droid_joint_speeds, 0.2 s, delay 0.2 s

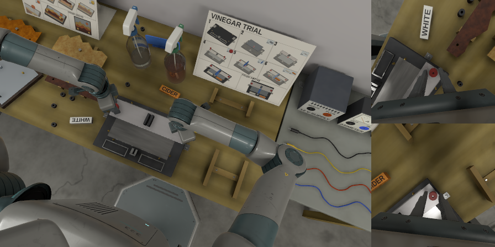R joints 56 21 -80 118 -119 102 139, 442 -27 40, 0 0 -100, -74 -68 0, 37. L joints 91 52 -124 128 -112 64 -147, 441 273 40, 1 0 -100, 74 67 1, 37. Torso joints 833. Base. Camera 236 -123 974, 25 11 -96, 38 -92 0

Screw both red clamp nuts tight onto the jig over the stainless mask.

[0.30, 0.03, -0.35, 0.00, 0.16, -0.30, -1.75, 0.71, -0.20, 0.08, 0.26, 0.01, -0.04, 0.16, 1.86, 0.71, -0.001, 0.000, 0.000, 0.00]
